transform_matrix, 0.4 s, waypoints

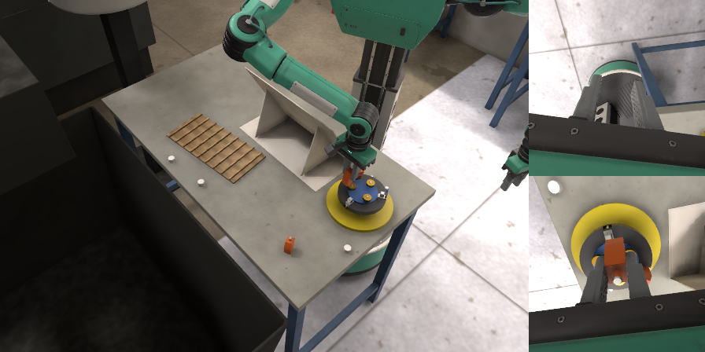R 487 73 1062, 0 0 -100, -41 -91 0, 21. L 270 517 1006, 0 0 -100, 75 -66 0, 35. Base. Camera 1337 211 2023, -58 -29 -76, -44 90 -1
right matrix: 0.910 -0.414 -0.001 0.487 -0.414 -0.910 -0.001 0.073 -0.001 0.002 -1.000 1.062; gripper: 0.021
left matrix: 0.657 0.754 -0.001 0.270 0.754 -0.657 0.001 0.517 0.000 -0.001 -1.000 1.006; gripper: 0.035
base: 0.000 0.000 0.000

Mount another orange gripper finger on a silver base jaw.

right matrix: 0.920 -0.393 0.002 0.480 -0.393 -0.920 0.001 0.094 0.001 -0.001 -1.000 1.016; gripper: 0.000
left matrix: 0.657 0.754 -0.001 0.270 0.754 -0.657 0.001 0.517 0.000 -0.002 -1.000 1.006
